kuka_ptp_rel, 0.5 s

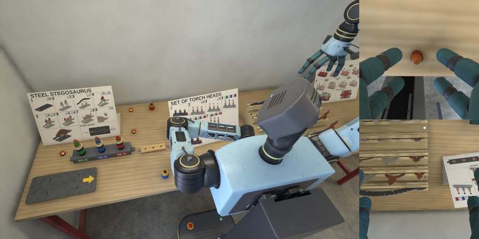R joints 7 139 25 86 143 -116 -72, 328 -343 532, 0 0 -100, 0 100 0, 112, tips 19 -66 131, 19 66 131, -19 66 131, -19 -66 131. L joints 70 3 -95 113 -111 92 21, 246 -74 69, 0 0 -100, 1 -100 0, 35, tips 19 25 131, 19 -25 131, -19 -25 131, -19 25 131. Torso joints 776. Base. Camera -181 344 922, 66 -17 -74, -20 -98 5

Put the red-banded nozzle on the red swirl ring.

R: PTP_REL {A1 0.05, A2 -0.05, A3 -0.03, A4 0.05, A5 -0.02, A6 0.00, A7 0.00}
L: PTP_REL {A1 -3.03, A2 0.63, A3 -5.10, A4 -3.77, A5 -4.73, A6 -5.10, A7 -2.05}
